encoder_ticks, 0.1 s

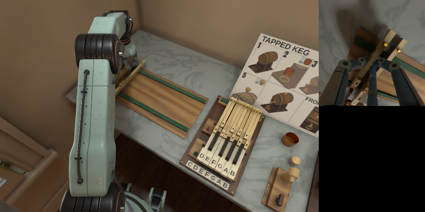R joints -11 48 57 -2 64 125, 618 122 35, 0 0 -100, -40 -92 0, 6, tips 0 -16 146, 4 7 143, -6 7 143. Torso joints 207. Base. Camera -52 -169 743, 54 12 -84, 17 -98 -2
1925,2599,2700,2026,2780,3471,6,0,-16,146,4,7,143,-6,7,143,207,0,0,2048

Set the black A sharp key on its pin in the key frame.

1924,2582,2689,2027,2809,3471,15,0,8,132,-17,-9,124,16,-9,124,208,0,0,2048
